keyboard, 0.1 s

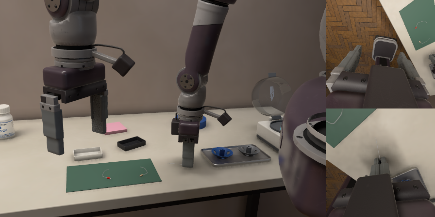R 80 383 738, 1 100 0, 14 0 99, 5. L -138 214 496, 0 100 0, 49 0 87, 94. Camera 395, 1 31 95, 100 -4 0

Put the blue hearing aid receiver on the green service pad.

R> x3
